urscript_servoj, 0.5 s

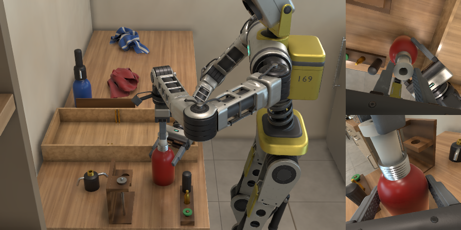R joints 35 14 -79 96 8 -24 -149, 384 175 94, 40 84 -36, 90 -43 0, 79. L joints 86 50 -89 118 -93 89 73, 383 175 201, 0 0 -100, 8 -100 0, 34. Torso joints 474. Base. Camera 241 1470 1070, 7 -85 -52, -100 -9 0
servoj([0.6155, 0.2520, -1.3871, 1.6736, 0.1473, -0.4129, -2.5981]) # right
rq_move(71) # right
servoj([1.5039, 0.8647, -1.5555, 2.0542, -1.6236, 1.5576, 1.2726]) # left
rq_move(176) # left
set_torso([0.474])
set_base([0.000, 0.000, 0.0000])

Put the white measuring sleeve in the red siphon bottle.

servoj([0.6160, 0.2525, -1.3873, 1.6749, 0.1479, -0.4124, -2.5979]) # right
rq_move(93) # right
servoj([1.4392, 0.8608, -1.5910, 2.0421, -1.7014, 1.5002, 1.2698]) # left
rq_move(183) # left
